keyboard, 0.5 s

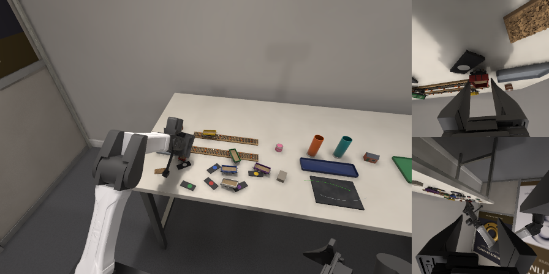R 244 605 175, -64 41 65, -69 6 -72, 75. L -99 688 662, 25 71 66, -93 -1 36, 44. Camera 714, 0 66 75, 100 0 0

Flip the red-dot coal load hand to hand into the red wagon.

L> r29 w1 x1
